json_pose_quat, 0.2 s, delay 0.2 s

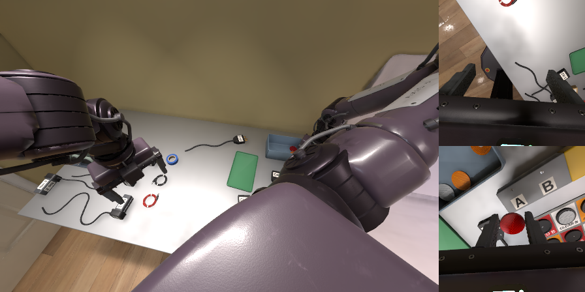R 126 -613 895, -1 7 -100, -99 -15 0, 39. L 374 -37 1122, 0 0 -100, 0 -100 0, 110. Base. Camera 108 -57 1494, 45 -44 -78, -69 -72 0
{"right": {"position": [0.126, -0.613, 0.895], "rotation": [0.023, -0.757, 0.652, 0.023], "gripper": 0.039}, "left": {"position": [0.374, -0.037, 1.122], "rotation": [0.001, -1.000, 0.000, 0.001], "gripper": 0.110}, "base": [0.000, 0.000, 0.000]}

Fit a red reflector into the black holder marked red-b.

{"right": {"position": [0.053, -0.552, 0.854], "rotation": [0.022, -0.795, 0.606, 0.029], "gripper": 0.027}, "left": {"position": [0.374, -0.037, 1.121], "rotation": [0.001, -1.000, 0.000, 0.000]}}
